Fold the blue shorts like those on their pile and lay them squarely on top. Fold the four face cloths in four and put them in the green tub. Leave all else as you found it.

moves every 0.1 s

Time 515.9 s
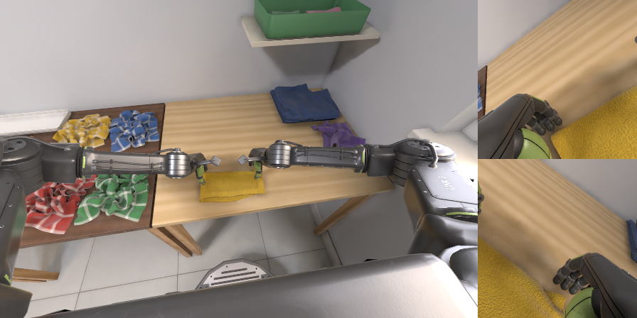C554 R511652348490599490478508597051t515514624i521580625m504580625r487580622l473582609e592578305 L462650342512599493509492401051t515486624i521421625m504420626r488420622l472419609e399563290 E492554

R499497502501500500500 L499498502501500501500e503496503
R499498503502501500500 L500498502
R499498503 L500498502501500500500
R499498502 L499497503502500500500
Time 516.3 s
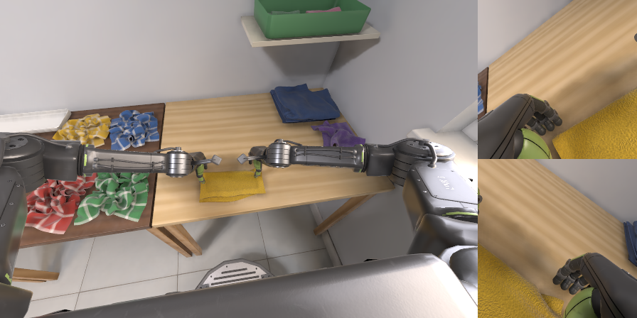C554 R511651349490599492479506598051t515514624i521579625m504580625r487580622l473582609e591578305 L462650344511599494509493401050t515486624i521421625m504420626r488420622l472419609e400562291 E492554

R499497502501500500500 L498497503
R500498501
L500499500
hold
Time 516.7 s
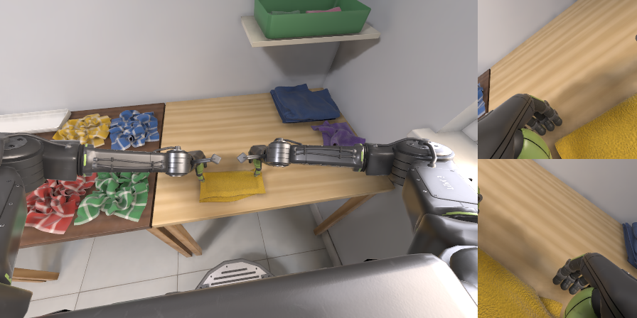C554 R511651350490599493479505598051t515514624i521579625m504580625r487580622l473582609e591578306 L461649345511599496509495401050t515486624i521421625m504420626r488420622l472419609e400562291 E492554

hold
R500496503501500500500 L499496502501499500500
R500492506503500500500 L498492506503499500500
R500488508504500500500 L496488508504500501500
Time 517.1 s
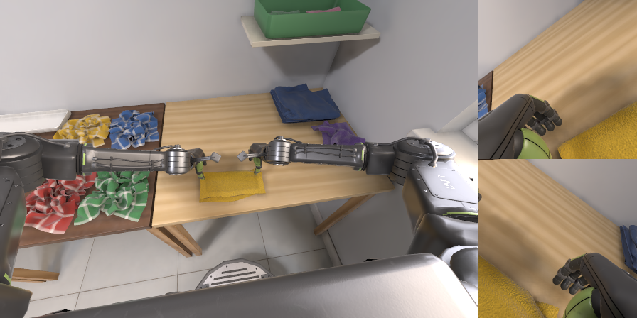C554 R511649352490599495479502598051t515514624i521579625m504580625r487580622l473582609e591577306 L461648347511599498510497401050t515486624i521421625m504420626r488420622l472419609e399561291 E492554

R502485507504500501500e502492502 L495485506504500501500
R504482505503500501500 L494483504503500500500
R505481503502500500500 L494482502502500500500
R506480502502501500500 L493480500502500500500
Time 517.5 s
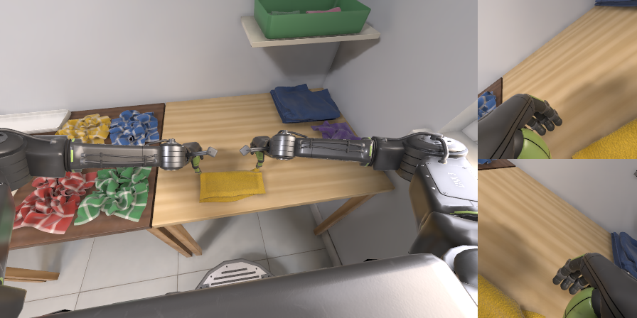C554 R513642355489599499479498598051t515514624i521579625m504580625r487580622l473582609e594574306 L458640349510599503510502401050t515486624i521421625m504420626r488420622l472419609e397558290 E492554

R506479502 L492480499
R507483501501500500500 L493483499501500500500e494488497
R505487500 L495487499e496491498
R503492499 L498492498e498495499
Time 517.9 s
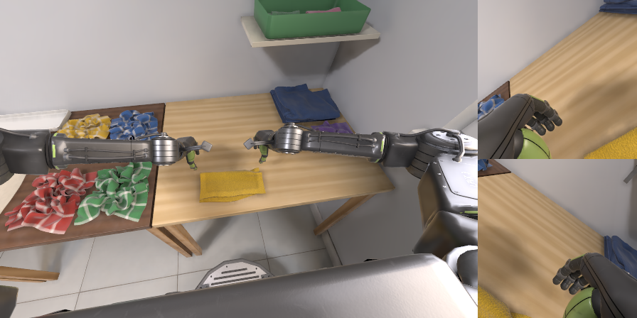C554 R515635356489599501480497598051t515514624i521579625m504580625r487580622l473582609e597571305 L455634349510599504510503401050t515486624i521421625m504420626r488420622l472419609e394553288 E492554

Le500499500
hold
L499500499
R499499499
hold
R499499499
hold
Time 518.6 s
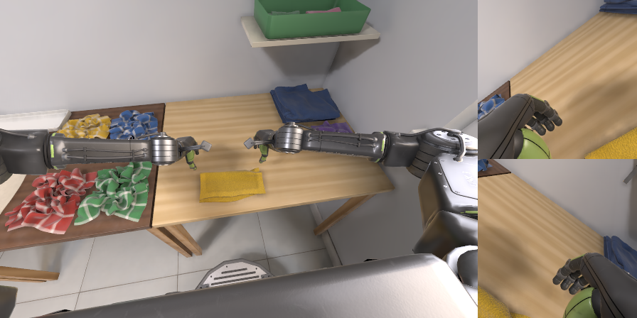C554 R515635356489599501480497598051t515514624i521579625m504580625r487580622l473582609e597570305 L455634349510599504510503401050t515486624i521421625m504420626r488420622l472419609e393553287 E492554

hold
hold
R498497498501497500500t500488500i500512500m500512500r500512500l500512498 L498496498501500501500
R496496496501493500500t500485500i500515500m500515500r500515500l500514497 L495494497501501501500
R495494494501488500500t500487500i500513500 L491491495501502501500
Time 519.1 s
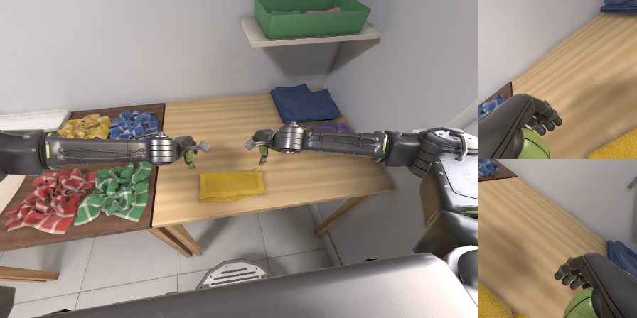C554 R514634355489599501472496596074t515503624i521591625m504592625r487592622l473594607e597570305 L454633348509600505509504401050t515486624i521421625m504420626r488420622l472419609e392553287 E492554

R493494492501485499500 L489489493501503502500
R492494492501484499500 L488488492501503502500
R492496492500484499500 L489489492500503502500
R492496493501484499500e500489504 L489489492500504502500e492488493
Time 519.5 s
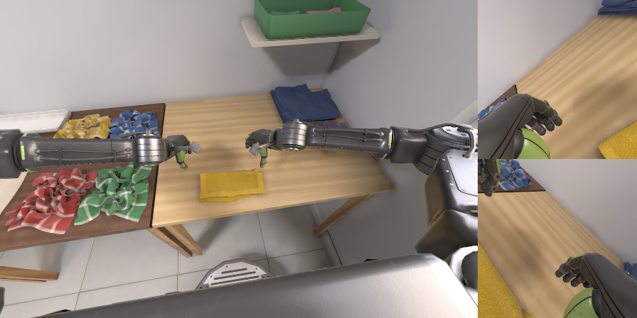C554 R511633352491600499450496586081t515499624i521594625m504594625r487595622l473596606e598567305 L449628345506600505505505400050t515486624i521421625m504420626r488420622l472419609e388549283 E492554

R492496493501483499500 L489488493501504502500
R492497492501483499500 L489488492501503502500
R491497491501484500500 L490488491500503503500
R491498491500484500500 L490488492500503503500
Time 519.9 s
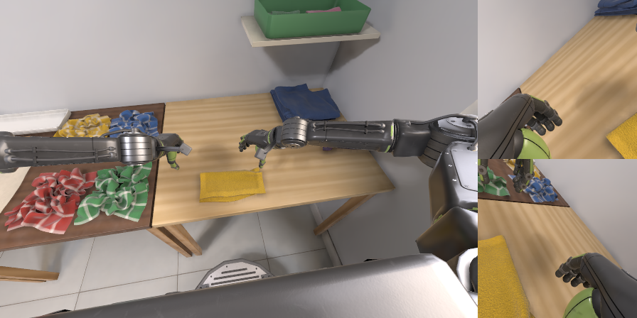C554 R507631348492600498430495571081t515499624i521594625m504595625r487595622l473596606e598563307 L444623342502600506499506400050t515486624i521421625m504420626r488420622l472419609e384544278 E492554

R491498492500484499500 L490488492501503502500
R491499492501484499500 L490488491501503502500
R490499491501484499500 L490488491501503501500
R490499491501484499500 L491488491501504501500
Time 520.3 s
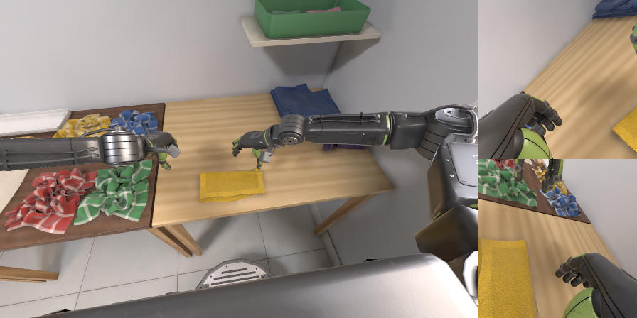C554 R503631345494600497414496552081t515499624i521594625m504595625r487595622l473596606e595559309 L440618338500600507494507400050t515486624i521421625m504420626r488420622l472419609e380541273 E492554

R491501491501484500500 L491487491500504500500
R490502491501484500500 L491487491500503500500
R490503491502484499500e489497507 L491487491501503500500e492492485
R490504490502483499500e488499507 L491488490501503500500e493492485
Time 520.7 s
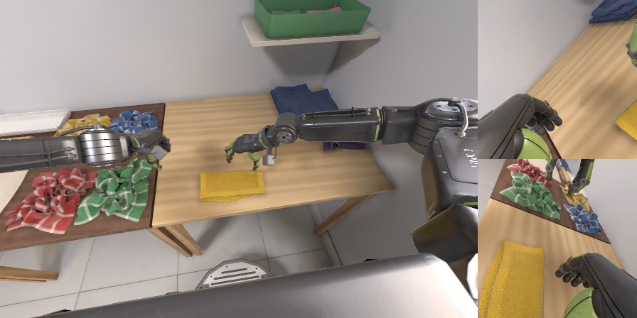C554 R499633341496600498404497529081t515499624i521594625m504595625r487595622l473596606e592557312 L436613335500600508489508401050t515486624i521421625m504420626r488420622l472419609e375538266 E492554

R490505491501483500500e488505506 L491487489501503500500
R489506490501484500500 L492487489501503500500
R489507490502484499500 L492487490500503500500e491501482
R489508490502484499500 L492487490500503500500e490506480
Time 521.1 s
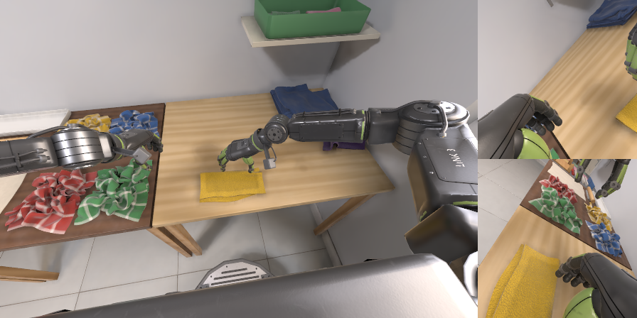C554 R494636337497600499400497504081t515499624i521594625m504595625r487595622l473596606e587560314 L432608331501600509485509402050t515486624i521421625m504420626r488420622l472419609e372537257 E492554

R490507491501484500500 L493487489501503500500
R492506492501487500500 L495489491501503500500
R494504494501491500500 L497492494
R497502497501495500500 L499496496500501500500
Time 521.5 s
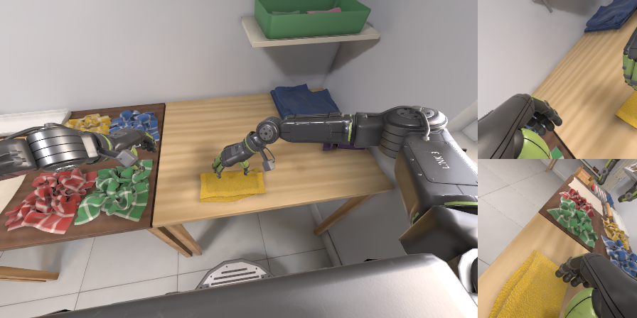C554 R491639335497600499401497487081t515499624i521594625m504595625r487595622l473596606e582565316 L430604327501599510481511402050t515486624i521421625m504420626r488420622l472419609e369538250 E492554

hold
R501499499500500500500
hold
R501499499
hold
R502500499
R503500499
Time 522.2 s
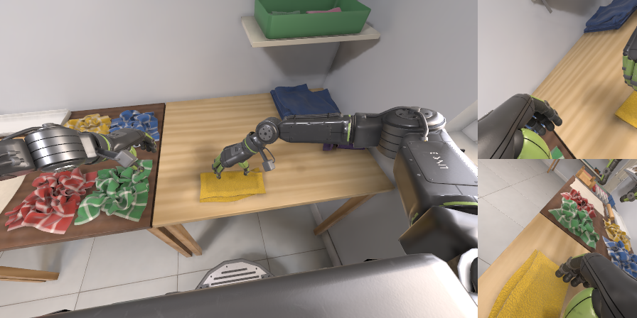C554 R491639335497600499401497486081t515499624i521594625m504595625r487595622l473596606e582565315 L430604327501599510481510402050t515486624i521421625m504420626r488420622l472419609e369538250 E492554

L502499499
hold
hold
hold
R501502499
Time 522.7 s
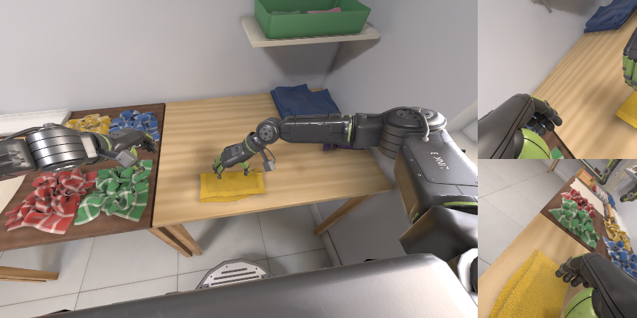C554 R491639335497600499401497486081t515499624i521594625m504595625r487595622l473596606e582565315 L430604327501599510481510402050t515486624i521421625m504420626r488420622l472419609e369538250 E492554

R501506499
R500510499
R500513499
R500514498500500499500
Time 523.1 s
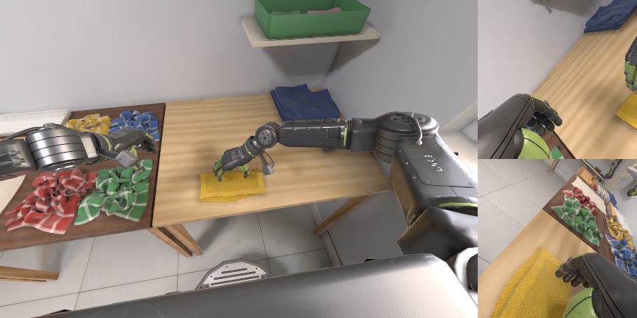C554 R491645334497600499401497486081t515499624i521594625m504595625r487595622l473596606e581568315 L430604327501599510481510402050t515486624i521421625m504420626r488420622l472419609e369538250 E492554

R501514498
R500514498e495506500
R500515499e495506500
R501515499
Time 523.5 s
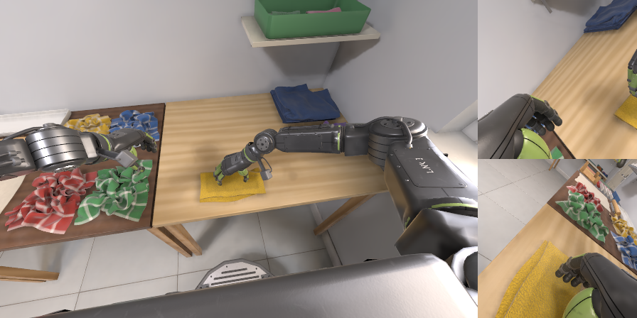C554 R491651334498600499401498486081t515499624i521594625m504595625r487595622l473596606e579571315 L430604327501599510481510402050t515486624i521421625m504420626r488420622l472419609e369538250 E492554

R501514499
R501510498 L501498499
R501507499
R501504499
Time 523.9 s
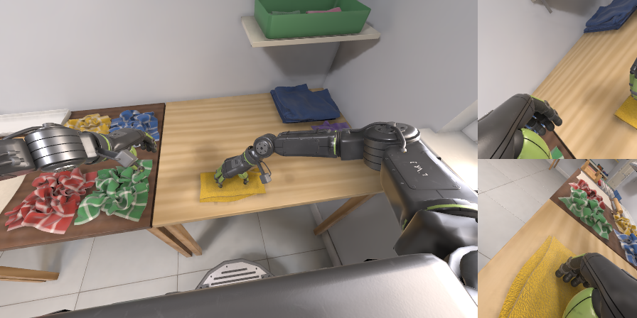C554 R491655334498600499401498486081t515499624i521594625m504595625r487595622l473596606e578574314 L430604327501599510481510402050t515486624i521421625m504420626r488420622l472419609e369538250 E492554

hold
hold
R501502499t500506500i500494500m500494500r500496500l500490503
Rl500488503
Rt500507500i500494500l500489502
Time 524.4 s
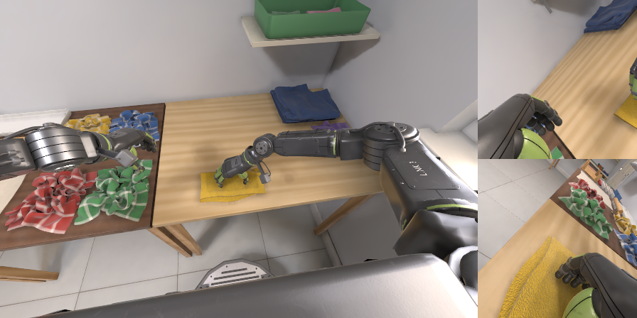C554 R491655334498600499401498486076t515500624i521591625m504591625r487592622l473588609e578574315 L430604327501599510481510402050t515486624i521421625m504420626r488420622l472419609e369538250 E492554

Rt500507500i500494500m500495500r500496500l500494500
Rt500507500i500494500m500495500r500496500l500496500
Rt500508500i500494500m500495500r500496500l500495500
Rt500507501i500494501m500495501r500496500l500495500
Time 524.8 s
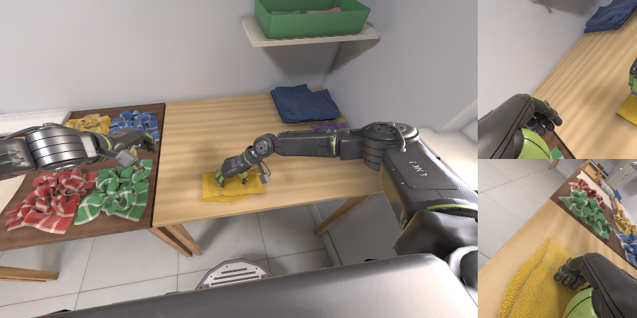C554 R491655334498600499401498486066t515504624i521585625m504586625r487587622l473581609e578574315 L430604327501599510481510402050t515486624i521421625m504420626r488420622l472419609e369538250 E492554

Rt500508501i500494501m500495501r500496500l500495500
Ri500495500m500495500r500496500l500495500
Ri500496500m500495500r500495500l500495500
Ri500495500m500495500r500495500l500495500
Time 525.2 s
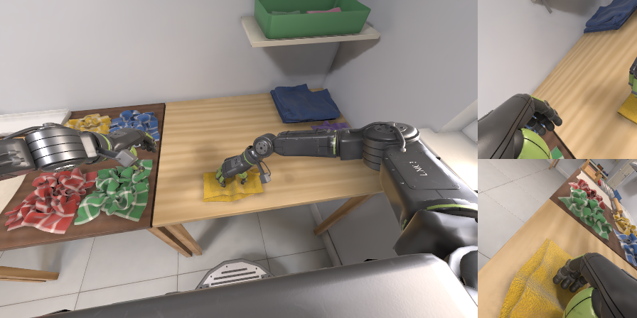C554 R491655334498600499401498486058t515508625i521580626m504581625r487583622l473574609e578574315 L430604327501599510481510402050t515486624i521421625m504420626r488420622l472419609e369538250 E492554

Ri500495500m500495500r500495500l500495500
Rt500505500i500495500m500495500r500495500l500495500
Rt500500499i500494500m500495500r500495500l500495500
Ri500494500m500495500r500494500l500495500
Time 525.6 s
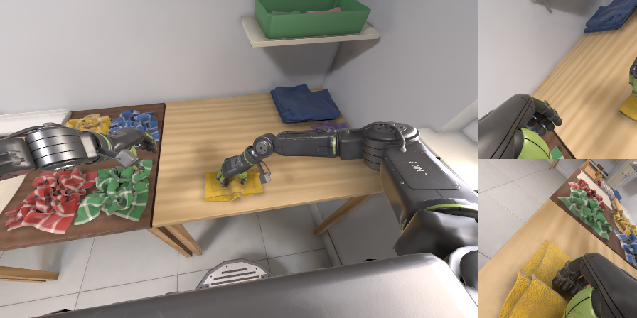C554 R491655334498600499401498486052t515509624i521576626m504576625r487576622l473568609e578574315 L430604327501599510481510402050t515486624i521421625m504420626r488420622l472419609e369538250 E492554

Ri500494500m500495500r500494500l500495500
Rt500500501i500493500m500495500r500494499l500495500
Ri500493500m500495500r500494500l500495500
Ri500493500m500495500r500494500l500495500
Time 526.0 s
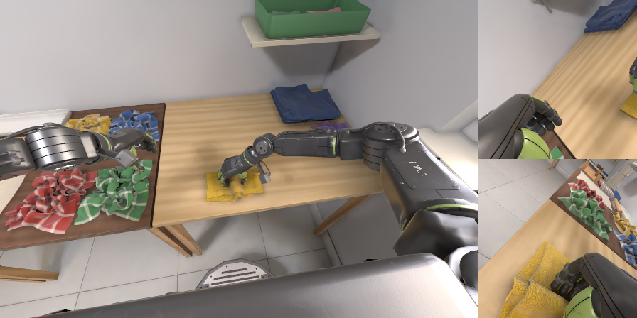C554 R491655334498600499401498486047t515508624i521569626m504570625r487569622l472562609e578574314 L430604327501599510481510402050t515486624i521421625m504420626r488420622l472419609e369538250 E492554

Ri500492499m500495500r500495500l500495500
Ri500492499m500495500r500494500l500495500
Ri500493499m500495500r500494500l500495500
Ri500494500m500495500r500495500l500495500
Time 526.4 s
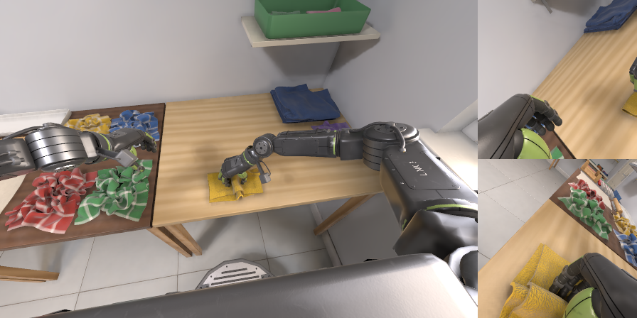C554 R491655334498600499401498486039t515508625i521561625m504564625r487562622l472556609e578574315 L430604327501599510481510402050t515486624i521421625m504420626r488420622l472419609e369538250 E492554

Ri500495500m500495500r500494500l500495500
Ri500495500m500495500r500494500l500495500
Ri500494500m500495501r500494500
Ri500494500m500495501r500494499
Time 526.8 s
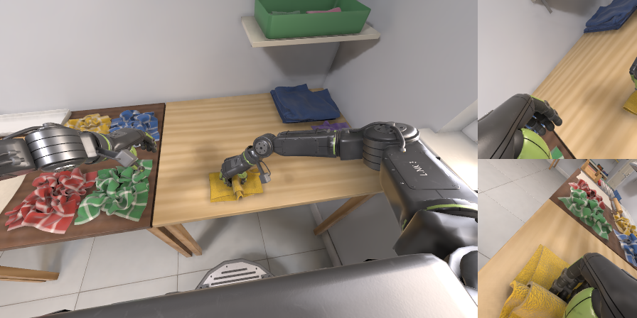C554 R491655334498600499401498486034t515508625i521556626m504558625r487555622l472550609e578574315 L430604327501599510481510402050t515486624i521421625m504420626r488420622l472419609e369538250 E492554

Ri500493499m500495500r500494499
Ri500493498m500494499r500494500
Rm500494500r500495500
Rm500495500
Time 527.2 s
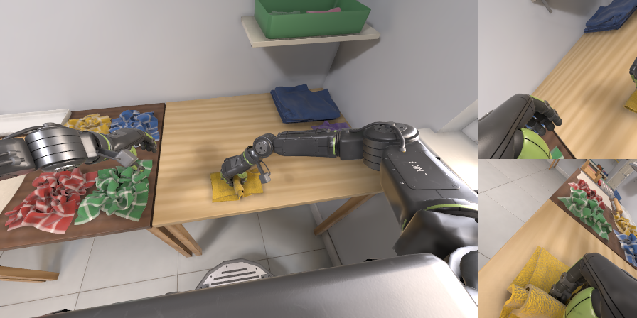C554 R491655334498600499401498486027t515508625i521548625m504551625r487548622l472549609e578574315 L430604327501599510481510402050t515486624i521421625m504420626r488420622l472419609e369538250 E492554

Rt500506500i500499500m500498500
Rt501524497i499496498m500498498
Rt502536494i498490496m501495497
Rt503541489i498485493m501492496
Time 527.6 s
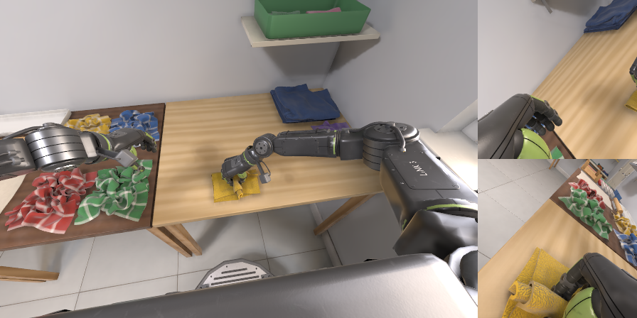C554 R491655334498600499401498486010t514522624i520546624m504548624r487547621l472549609e578574315 L430604327501599510481510402050t515486624i521421625m504420626r488420622l472419609e369538250 E492554

Rt504532490i499485493m501492497
Rt504532489m501491496
hold
Rt504533489m499492496
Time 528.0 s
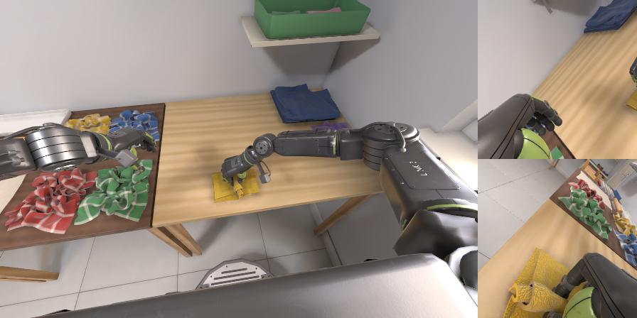C554 R491655335498600499401498486007t514524624i520545624m508546624r487547621l472549609e578574314 L430604327501599510481510402050t515486624i521421625m504420626r488420622l472419609e369538250 E492554

hold
hold
Rt504533489
hold
hold
hold
hold
hold
Rt504533488
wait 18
R501500498
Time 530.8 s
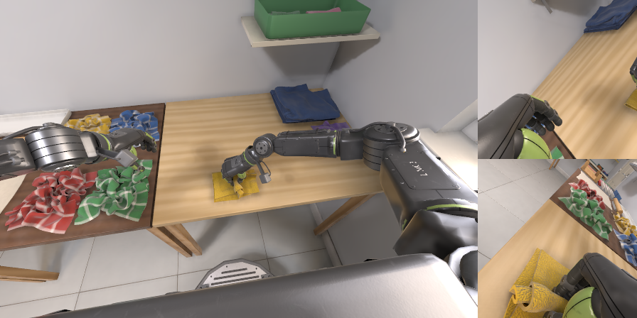C554 R491655334498600499401498486006t514525624i520546624m503546624r487547621l472549609e578574315 L430604327501599510481510402050t515486624i521421625m504420626r488420622l472419609e369538250 E492554

R501496498
R502492499500500501500
R502488499
R501486499
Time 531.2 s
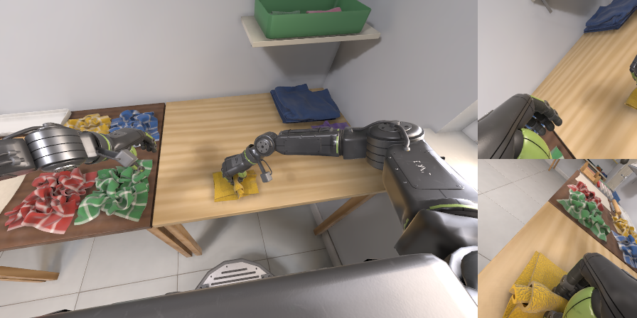C554 R491652334497600499401497486006t514525624i520546624m503546625r487547621l472549609e579573314 L430604327501599510481510402050t515486624i521421625m504420626r488420622l472419609e369538250 E492554

R500486499
R501486499
R501486499
R501486499
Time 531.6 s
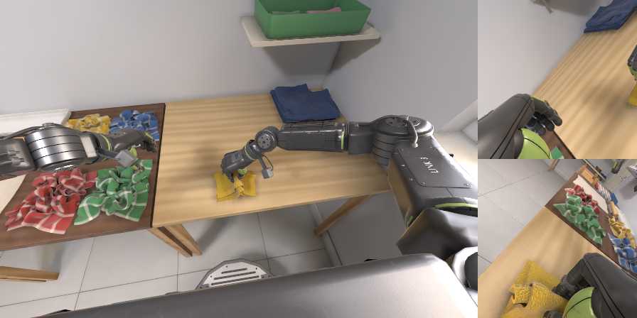C554 R491647334497600499401497486006t514525624i520546624m503546625r487547621l472549609e581569315 L430604327501599510481510402050t515486624i521421625m504420626r488420622l472419609e369538250 E492554

R501486499e502490502
R500486499
R500487499500500501500
R501489499
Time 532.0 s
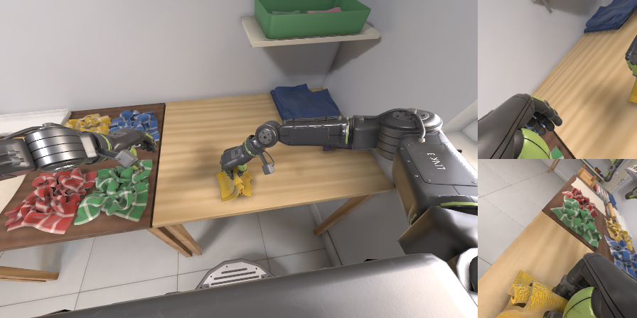C554 R491641334497600499401497486006t514525624i520546624m503546625r487547621l472549609e582566315 L430604327501599510481510402050t515486624i521421625m504420626r488420622l472419609e369538250 E492554

R501491499
hold
hold
hold
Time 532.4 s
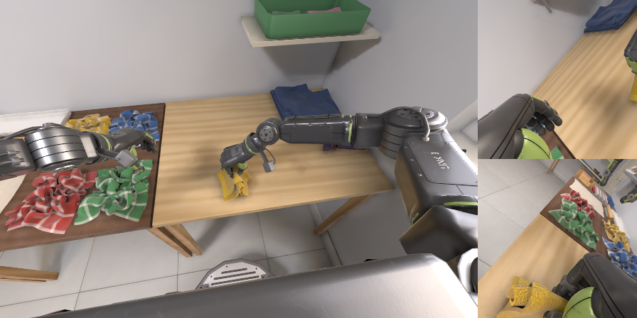C554 R491639334496600499401496486006t514525624i520546624m503546625r487547621l472549609e582565315 L430604327501599510481510402050t515486624i521421625m504420626r488420622l472419609e369538250 E492554

R501491499500501500500
R502482499
R502472500500502500500
R503466501500504500500e506479501
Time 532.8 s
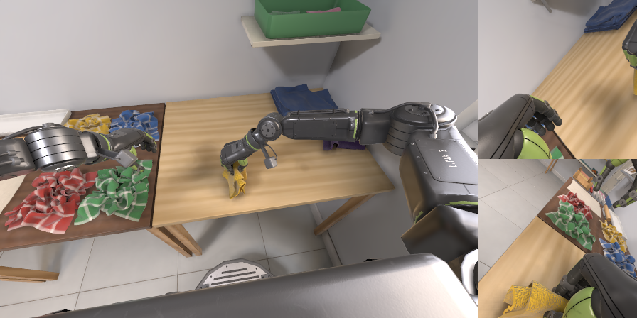C554 R491633334496600499401496488006t514526624i520546624m503546625r487547621l472549609e584561315 L430604327501599510481510402050t515486624i521421625m504420626r488420622l472419609e369538250 E492554

R503463502500507500500e508475500
R503463503499509500500e508475499
R503465504499511500500e507479498
R504465505500512499500e507478498
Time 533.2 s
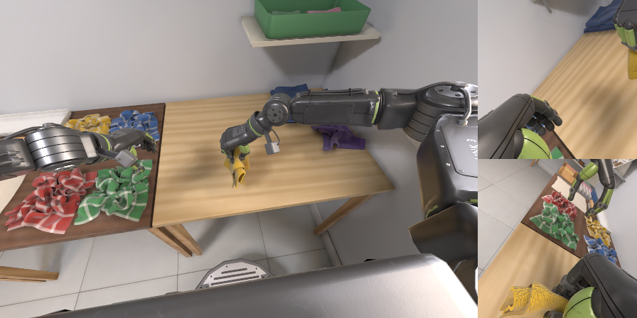C554 R492617336497600499400497501006t513526624i520546624m503546625r487547621l472549609e588551315 L430604327501599510481510402050t515486624i521421625m504420626r488420622l472419609e369538250 E492554

R504465506500513499500e506476497
R504467506499513499500e505479497
R504466508499513499500e503478497
R504466509500513500500
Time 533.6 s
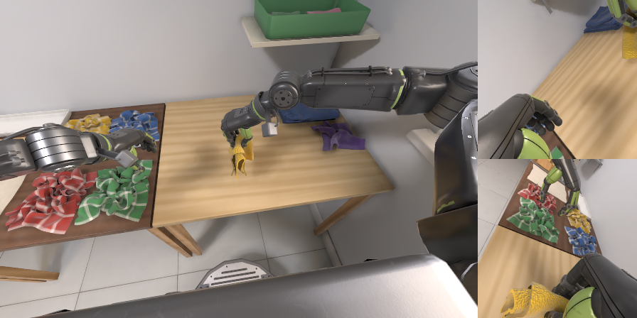C554 R494603340498600500402498521006t513526624i520546624m503546625r487547621l472549609e590541313 L430604327501599510481511402050t515486624i521421625m504420626r488420622l472419609e369538250 E492554

R505467509500513499500
R505466509500513499500
R505468509500513499500
R505468509500513500500
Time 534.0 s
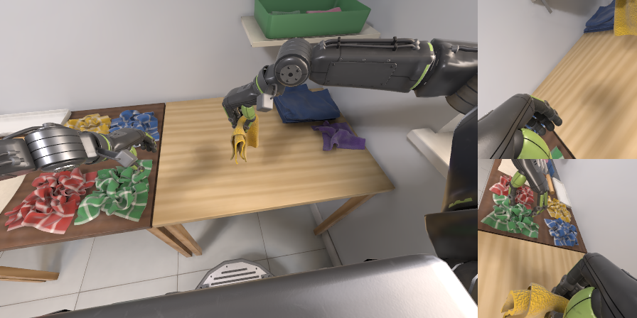C554 R496589344499600500408499540006t512526624i520546624m503546625r487547621l472549609e591533312 L430604327501599510481510402050t515486624i521421625m504420626r488420622l472419609e369538250 E492554

R505468508500513500500
R505468508500513499500e497479496
R505468507499513499500e495478496
R505468507499514499500
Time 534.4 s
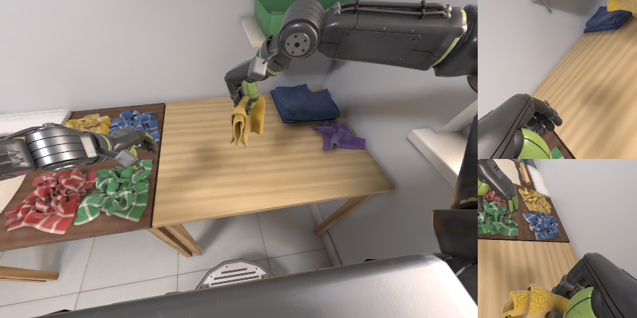C554 R498575348499600500418500558006t512526624i520546624m503546625r487547621l472549609e591524309 L430604327501599510481510402050t515486624i521421625m504420626r488420622l472419609e369538250 E492554

R505469506500514499500
R505469506500513499500
R506470506499513500500
R506470505499513500500
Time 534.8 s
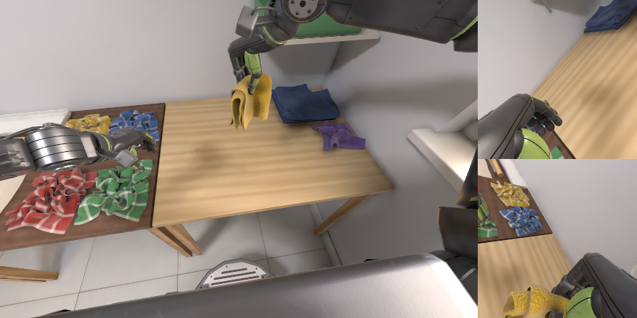C554 R500562352500600499432501573006t511526624i520546624m503546625r487547621l472549609e589517308 L430604327501599510481510402050t515486624i521421625m504420626r488420622l472419609e369538250 E492554

R506470505500513499500e492481495
R506470506500513499500e491481495
R506471505499513499500e491483495
R506472505499513500500
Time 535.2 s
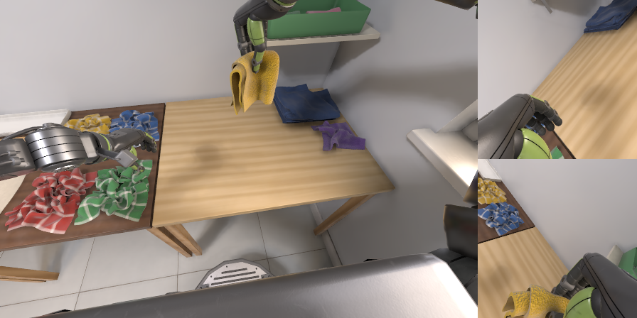C554 R502549354501600498448502585005t511526624i520546624m503546625r487547621l472549609e586510305 L430604327501599510481510402050t515486624i521421625m504420626r488420622l472419609e369538250 E492554

R506472505499513500500
R506472505499513499500
R505477503500511499500
R504484502500508500500
